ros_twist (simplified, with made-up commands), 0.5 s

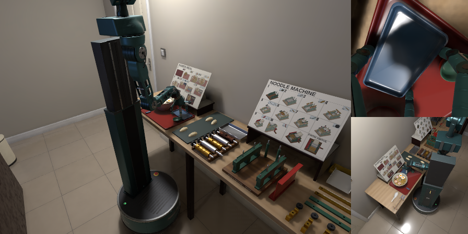R 75 394 26, 0 1 -100, -29 -96 -1, 126, tips 0 -78 152, 59 34 154, -59 34 153. Base. Camera 933 -772 836, -53 68 -50, 81 59 -5

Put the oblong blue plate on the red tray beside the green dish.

twist: {linear: {x: 0.000, y: 0.000, z: 0.000}, angular: {x: 0.00, y: 0.00, z: 0.00}}
gripper: {position: 0.142}
thumb: {thumb_x: 0.000, thumb_y: -0.006, thumb_z: 0.001}
index: {index_x: 0.017, index_y: 0.008, index_z: -0.004}
middle: {middle_x: -0.016, middle_y: 0.009, middle_z: -0.002}
cmd_vel: {linear: {x: 0.000, y: 0.000}, angular: {z: 0.000}}
